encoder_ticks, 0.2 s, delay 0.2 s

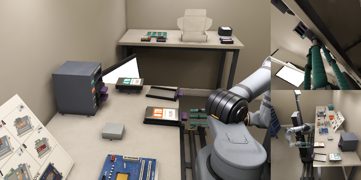R joints 87 51 69 114 11 102 -124, 136 -365 19, 100 -2 -6, -6 -1 -100, 48. Torso joints 673. Base. Camera 269 511 592, 13 -88 -45, -99 -14 -1
3040,2628,2835,3341,2176,3209,635,48,673,0,0,2048

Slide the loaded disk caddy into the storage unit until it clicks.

3009,2628,2880,3345,2212,3209,599,13,673,0,0,2048
